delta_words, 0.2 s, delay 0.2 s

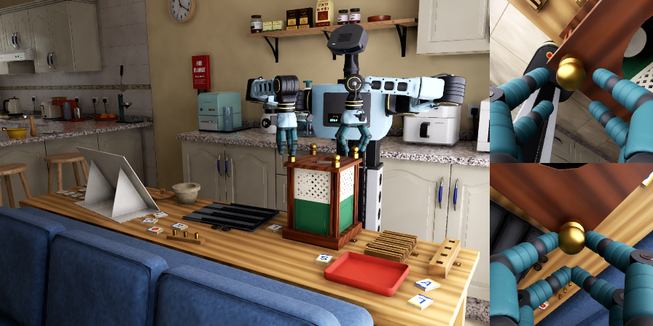R 134 253 1407, 0 100 0, 10 0 -100, 19, tips 19 -17 129, 19 18 130, -19 4 126, -19 -5 126. L 373 254 1463, 0 100 0, -99 0 -10, 39, tips 18 28 131, 19 -28 131, -19 -26 131, -19 27 131. Base. Camera 556, -1 20 98, 100 2 0

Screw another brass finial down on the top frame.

R right 5 away 14 cw 43 close 15t500525488i500461477m500477485r500524484 L left 8 up 1 near 3 ccw 26 open 1t500500500i500500500m500500500r500501500 B500500500
